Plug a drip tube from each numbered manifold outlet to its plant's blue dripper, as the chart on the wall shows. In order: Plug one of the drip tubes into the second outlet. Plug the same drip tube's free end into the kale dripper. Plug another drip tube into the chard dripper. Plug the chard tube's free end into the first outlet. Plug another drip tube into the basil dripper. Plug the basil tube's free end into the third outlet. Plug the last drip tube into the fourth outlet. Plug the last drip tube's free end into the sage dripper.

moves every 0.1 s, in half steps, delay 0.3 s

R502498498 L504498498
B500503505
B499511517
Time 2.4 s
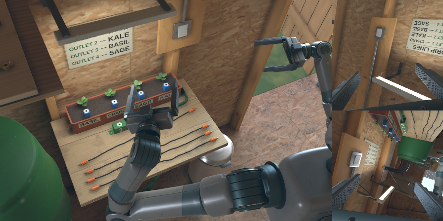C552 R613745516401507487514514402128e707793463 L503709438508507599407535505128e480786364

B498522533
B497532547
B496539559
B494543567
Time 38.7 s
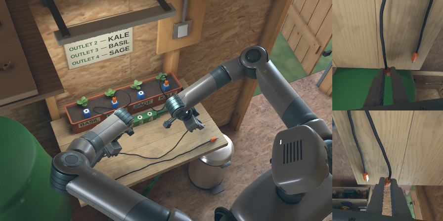C552 R556815476545586525467490594014e600720482 L440812424453585477560512421015e444724364

R408468514496518548500 L488430589539480470500
R406472514496518548500e522502507 L488434591539480470500e500490498
R404478514496518548500e520510507 L488440591539480470500
R402482514494516548500e514514505 L488446589539480470500
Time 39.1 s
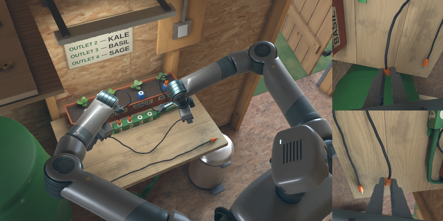C552 R542809478523596518479486597014e606718484 L438800438470595492570516431015e442721360

R402486514494516548500 L487452587539480470500
R405490516494516548500 L489460584539480472500
R407494516496516550500 L489470582539480472500
R411500518496516550500 L491478580539480472500
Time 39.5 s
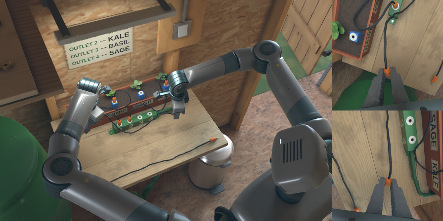C552 R526805481499599515493485599014e609719485 L436790452487599510580517443015e442720360

R413506515496516550500 L491488576539480470500
R417508515494518548500 L493498570539480470500
R423514515494518548500e508544504 L495510564539480470500e498550496
R427518515494518548500e514568501 L496520558539480470500
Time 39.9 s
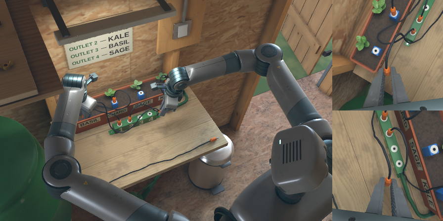C552 R511805483474596513506488599014e611726486 L434786466500595530589514456015e442725361

R433522515496516548500e518578499 L498532550539480470500
R442524512496516546500e520590497 L500538540537482473500
R462518510497510534500e518566497 L501532526527486481500
Re510540498
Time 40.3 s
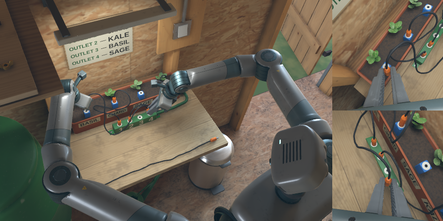C552 R497808486452587514518495598014e614735487 L433788477511586550595506468015e441733358

hold
hold
R502498498500500502500
hold
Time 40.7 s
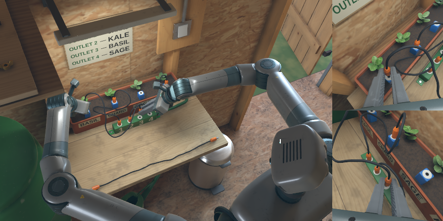C552 R491811488438577515524500597014e617743486 L432793481515577562597500476015e440740355

hold
hold
hold
L504496498
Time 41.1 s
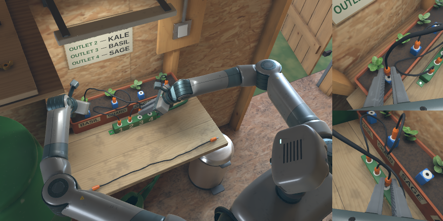C552 R491811488437576515524500597014e617743486 L432793481515576563597500476015e440740355

L506494500
hold
hold
hold
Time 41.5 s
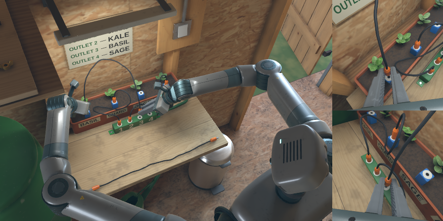C552 R491811488437576515524500597014e617743486 L432793481515576563597500476015e440740355

hold
hold
hold
hold
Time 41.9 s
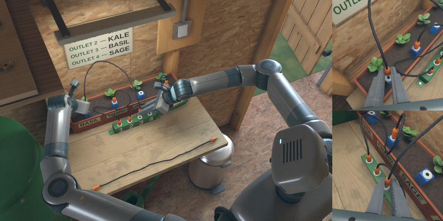C552 R491811488437576515524500597014e617743486 L433793481515577563597500476015e440740355

hold
hold
hold
R500512498 L502512496
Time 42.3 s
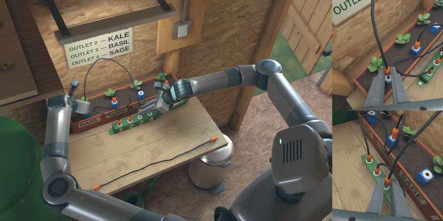C552 R491811488437576515524500597014e617743486 L433793481515576563597500476015e440740355

R500524498 L500526494
R500538498 L498540494
R502538498 L500540496
R504530500 L502530498
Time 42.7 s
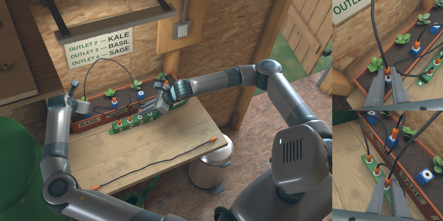C552 R491812488437576515524500597014e616744486 L433794481515577562597500476015e440741355

R504514500
R504510500500502498500 L504510498498500500500
hold
hold
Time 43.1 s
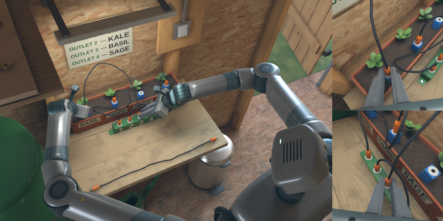C552 R491816488437576516524500597014e616748486 L432799481515576563597500476015e441743355

hold
R504504498
hold
hold
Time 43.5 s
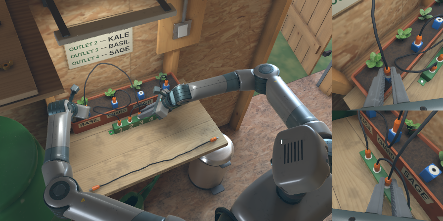C552 R490817488437576516524500597014e616748485 L432799481516576563597500476015e441744355

R506518498 L502524498492502502500
R506532498498500496500e490510496 L502538496488502502500
R506544498498500494500e486512495 L502550496486500503500
R506552498 L502556494486500503500
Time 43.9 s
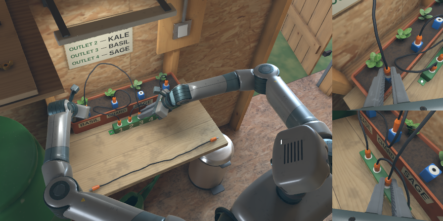C552 R490817488437576516525500597014e616748485 L432799481516576563597500476015e441743355

R510552498498500490500 L502556490
R514546495 L501554486
R512546498 L502554488
R508542498 L502550492
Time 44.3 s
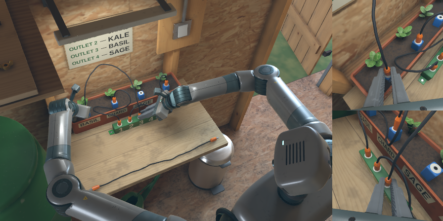C552 R490819488436575517525499597014e615749485 L432800481514578561597501476015e442744357

R506520498496500494500 L504526498492502498500
R504498498498500498500 L504502500498500498500
R502494498 L504496500
R502492498
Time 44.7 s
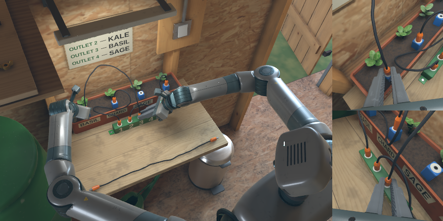C552 R491819488436575517524499597014e615750485 L432801481514578561597501476015e442744357

R502492498500500500500
hold
hold
hold
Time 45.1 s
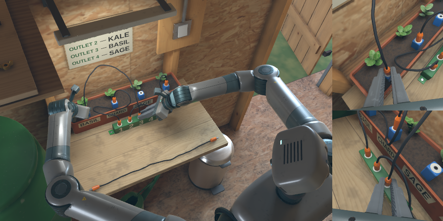C552 R490819488437576516524500597014e616749485 L432801481516578561597500476015e441744356

L504510498498500502500
L504524496494500502500
L504540496492500502500
L504552494490500502500
L500554492
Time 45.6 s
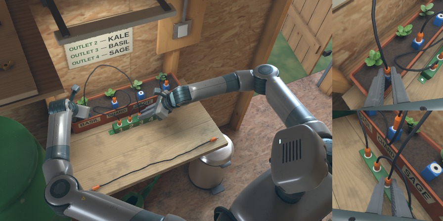C552 R490819488437576516525500597014e616749485 L432801481515578560597500476015e441744356

L498554490
L502552488e509510518
L506552488
L506552492
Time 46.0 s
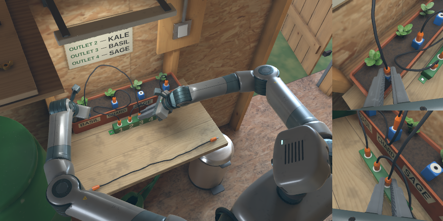C552 R490819488436575517525499597014e616749485 L432801481515578561597501476015e442745357

L506552498
L504550496
L504546492
L504522494494502500500
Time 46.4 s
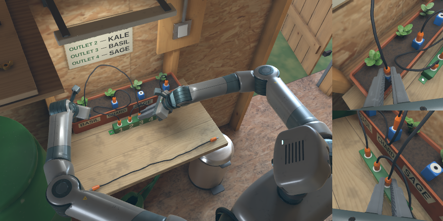C552 R490819488436575517525500597014e616749485 L432802481514578561597501476015e441744357

L504498496500502500500
L504492498
hold
L506490498500500500500
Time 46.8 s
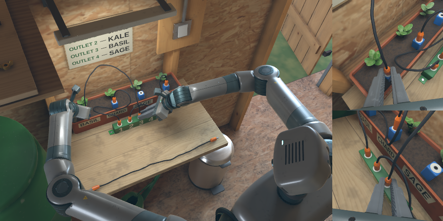C552 R490819488436575516525500597014e616749485 L432802481515578561597500476015e441744357

hold
hold
hold
R504494498500500502516 L506492498502500498516
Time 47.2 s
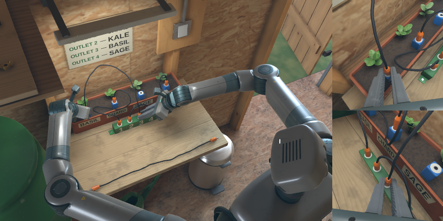C552 R490819488437576516524500597014e616749485 L432802481515578561597500475015e441744356

R508492496 L504490494500500500500
R538476488500498496500 L499472466496502502500
R563452483502496490500 L494450438492504506500
R585434477503492478500e539424518 L495436416483510515500e478442453
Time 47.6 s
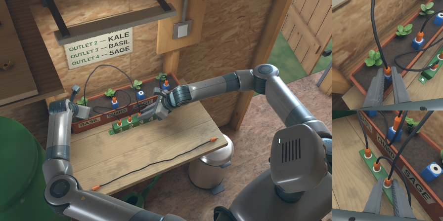C552 R490817488436575516524500597030e617748486 L432800481516577561597500475031e441744356

R597434470505488468500e529406515 L500438406475514521500
R603442468504486458500 L506450404467518525500
R605452470504484454500 L510464404465520527500
R605460470504484452500 L514474403463520529500
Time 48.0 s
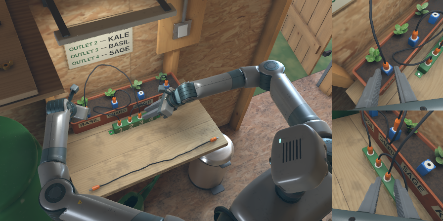C552 R499810485441579515522497598030e623739488 L431793472513581557596503473031e437736348

R607468468504484452500 L518482401463520529500
R609472468504484450500 L522490401461520530500
R609478468504482450500e490438494 L526498401461520530500
R609484468504482450500 L528506403461520530500e502466500
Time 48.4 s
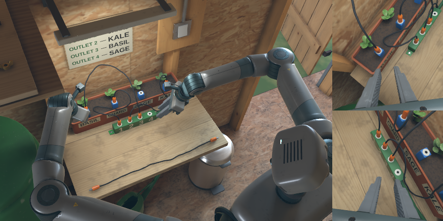C552 R516803481460591514512490599030e625725489 L433788457505592540591512461031e436727344

R607490468504484452500 L530512405463520529500e502470500
R605498468504484452500 L530520407463520529500e504474510
R601502470504484450500 L532524409463520527500
R597508470504484450500 L533530413463520527500
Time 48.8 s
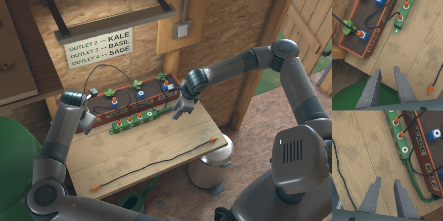C552 R532799476483598514500486599030e624716488 L437788441493598520584517449031e435721342

R593512472506484450500 L533534417463520527500
R589518472506484452500 L533540421463520529500
R585522475506484452500 L531544425463520529500
R579526479504484452500 L529548431463520529500
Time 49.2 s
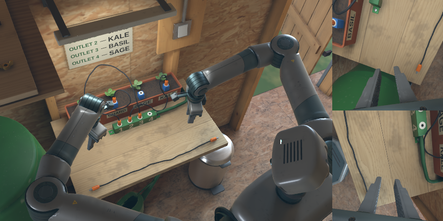C552 R548800471508598516487485598030e620712487 L441792427478598502575518436031e436719343

R573532479504484452500 L530552437463520529500
R565536483504484454500 L526556443463520529500e523518567
R559542484506484454500 L522558449463520529500e527522573
R552546488506484454500 L518560457463520529500e535512585
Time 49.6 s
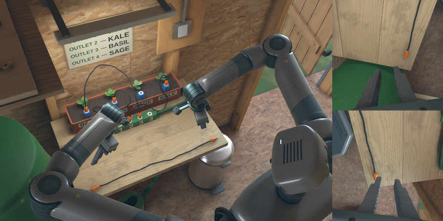C552 R561804467532592521474487596030e612712485 L446799415462591487564516425031e438721349

R544550490506484454500 L515562463463520529500e542516590
R534554493504484454500 L509560474465520529500e548528594
R526552497504484456500 L503558482467518527500e545540584
R516538497503488468500 L502540488477512519500
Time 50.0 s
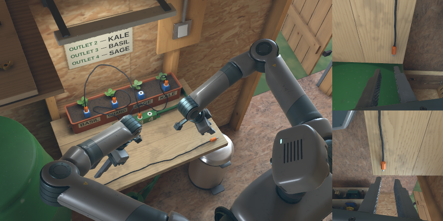C552 R570811465552581527463493593030e600719482 L449809407445580474553509416031e443723362

R508522498 L502522494
hold
hold
L504498498
